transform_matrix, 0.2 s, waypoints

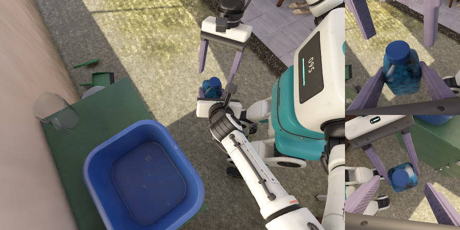R 405 32 249, -6 32 -95, 94 -31 -16, 95. L 400 57 169, 13 -75 -65, -98 -17 0, 71. Camera 458 410 767, 10 -35 -93, -97 -23 -1
right matrix: 0.342 0.938 -0.056 0.405 0.897 -0.308 0.316 0.032 0.280 -0.158 -0.947 0.249; gripper: 0.095
left matrix: 0.108 -0.985 0.134 0.400 -0.639 -0.173 -0.750 0.057 0.762 -0.005 -0.648 0.169; gripper: 0.071

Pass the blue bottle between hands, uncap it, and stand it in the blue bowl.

right matrix: 0.668 0.744 -0.035 0.404 0.736 -0.652 0.186 0.040 0.115 -0.149 -0.982 0.256; gripper: 0.058
left matrix: 0.109 -0.985 0.137 0.400 -0.638 -0.174 -0.750 0.057 0.763 -0.006 -0.647 0.169; gripper: 0.061
